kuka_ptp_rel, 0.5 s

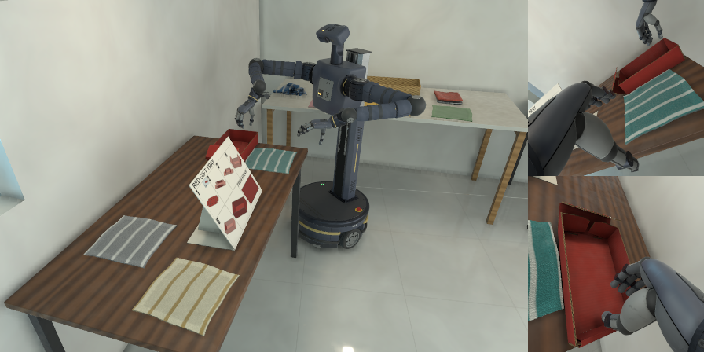R joints 98 35 -101 104 60 -68 73, 587 -99 918, 0 1 -100, 100 8 0, 41, tips 14 19 124, 21 75 125, 4 75 126, -12 75 122, -27 78 110. L joints 87 100 -96 131 106 -23 -24, 432 287 945, 32 -27 -91, -69 58 -42, 96, tips 15 12 123, 21 -105 124, 4 -106 125, -13 -106 121, -28 -103 103. Torso joints 615. Base. Camera 1477 1629 1703, -43 -75 -50, -86 51 -1

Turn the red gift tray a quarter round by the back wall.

R: PTP_REL {A1 -0.21, A2 -9.25, A3 -0.30, A4 -5.51, A5 -0.80, A6 -10.27, A7 16.05}
R: GRIP(40.6)
L: PTP_REL {A1 -0.06, A2 -0.04, A3 -0.07, A4 0.00, A5 -0.10, A6 0.11, A7 0.03}
